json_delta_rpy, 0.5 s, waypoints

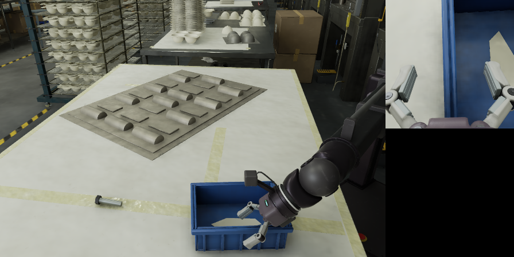R 1026 108 862, 60 -40 -69, -56 -83 0, 70. Camera 1385 450 1364, -50 -73 -47, -82 58 -2

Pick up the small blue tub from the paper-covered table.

{"arm": {"position": {"x": 7.8, "y": -5.0, "z": -7.1}, "rotation": {"roll": 1.7, "pitch": 2.3, "yaw": 0.1}, "grip": 0.56}}
